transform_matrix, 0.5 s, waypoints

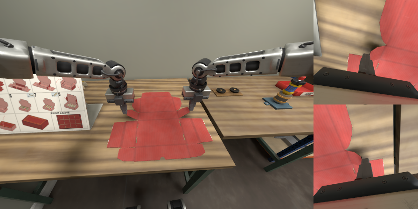R 488 -229 56, 0 -2 -100, -5 -100 2, 0. L 503 107 56, 0 2 -100, -5 -100 -2, 0. Base. Head -6 42. Camera 122 -9 427, 74 -8 -67, -11 -99 0
right matrix: 0.999 -0.050 0.001 0.488 -0.050 -0.999 -0.020 -0.229 0.002 0.020 -1.000 0.056; gripper: 0.000
left matrix: 0.999 -0.049 -0.004 0.503 -0.049 -0.999 0.025 0.107 -0.005 -0.024 -1.000 0.056; gripper: 0.000
base: 0.000 0.000 0.000
head: -0.113 0.732

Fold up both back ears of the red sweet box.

right matrix: 0.999 -0.048 0.018 0.488 -0.051 -0.966 0.255 -0.251 0.005 -0.255 -0.967 0.025
left matrix: 0.999 -0.047 -0.016 0.504 -0.050 -0.968 -0.245 0.129 -0.004 0.246 -0.969 0.024
head: -0.112 0.731
